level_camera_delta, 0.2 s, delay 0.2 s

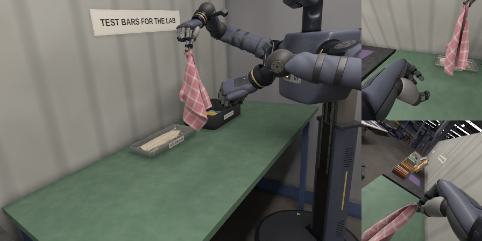R 22 53 1049, -25 92 -30, -58 -39 -71, 0, tips 14 39 126, 17 52 126, 7 45 62, -10 43 56, -22 42 51. L 142 228 834, -7 80 59, 99 14 -8, 16, tips 15 -25 124, 15 -68 126, 6 -43 74, -10 -41 66, -22 -39 60. Base. Camera 530, -3 31 95, 100 9 0

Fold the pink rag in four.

R500500500500500500501t502517495i503485495m500500501r500500500l501500500 L500500500500500500499t500500500i500500500m499500500r500500500l500500500 B500500500
